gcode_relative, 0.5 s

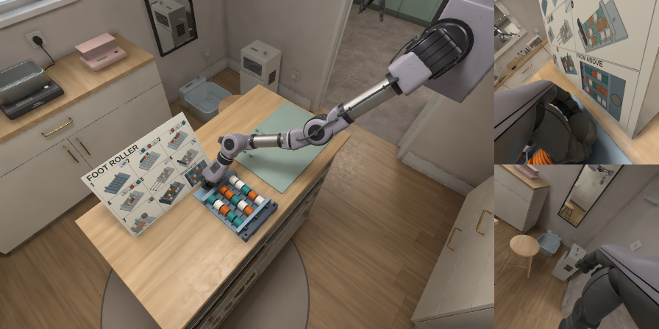R 487 -386 1201, 0 0 -100, 100 0 0, 96, tips 15 -12 123, 26 105 124, 5 106 125, -16 106 122, -40 102 103. L 438 694 877, 1 1 -100, -13 -99 -1, 42, tips 14 -16 125, 23 -73 125, 5 -73 124, -12 -43 56, -28 -40 51. Base. Camera -97 995 1837, 43 -40 -81, -68 -73 0

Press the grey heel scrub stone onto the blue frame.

T2 G91 G1 X-0.3 Y-0.1 Z11.5 A0.0 B0.0 C0.0 S27.2
M100 (base) 0.3 0.4 0.0
